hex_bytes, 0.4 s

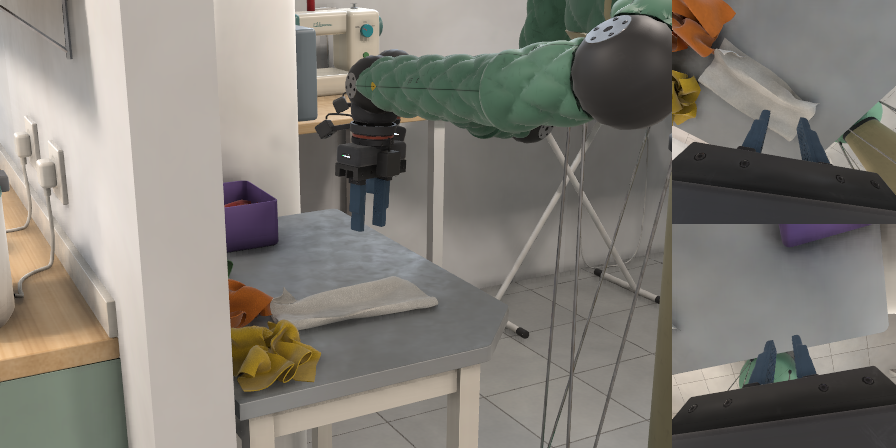R 49 458 1724, -25 96 -12, -43 0 90, 24. L 43 436 1424, -6 100 -4, 69 7 72, 39. Base. Camera 560, 0 30 96, 100 2 0

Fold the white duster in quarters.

7FF7FA7FF800800800C9265B95993E779811A97A5A800800800
